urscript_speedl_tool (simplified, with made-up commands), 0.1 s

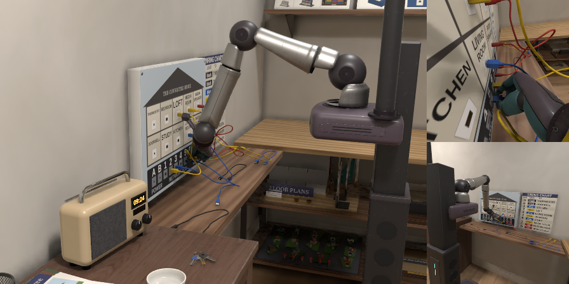R -88 508 1815, -56 75 37, 55 0 84, 0, tips 5 41 122, 16 62 127, 7 45 63, -10 44 56, -22 42 51. Base. Camera 624, 0 24 97, 100 -1 0

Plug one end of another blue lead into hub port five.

speedl(in_tool([0.000, 0.000, 0.000, 0.00, 0.00, 0.00]), a=5)
rq_move(255)
set_thumb([0.000, 0.000, 0.000])
set_index([0.000, 0.000, 0.000])
set_middle([0.000, 0.000, 0.000])
set_ring([0.000, 0.000, 0.000])
set_little([0.000, 0.000, 0.000])
set_base([0.000, 0.000, 0.00])
